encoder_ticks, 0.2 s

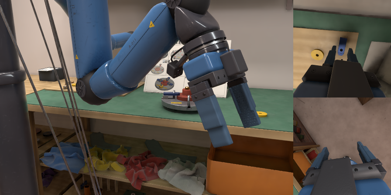R joints 72 -4 135 0 -104 0, 196 -576 180, 14 -43 -89, -95 -31 0, 94. L joints 34 36 58 0 -86 2, 571 546 54, 11 8 -99, 58 -81 0, 39. Torso joints 757. Base. Camera -117 -852 337, 46 85 -26, 88 -48 -1
2869,2007,3584,2050,860,2045,94,2433,2455,2712,2047,1066,2066,39,757,0,0,2048

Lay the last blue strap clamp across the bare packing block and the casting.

2869,2007,3585,2050,860,2045,94,2433,2455,2709,2047,1071,2066,39,757,0,0,2048
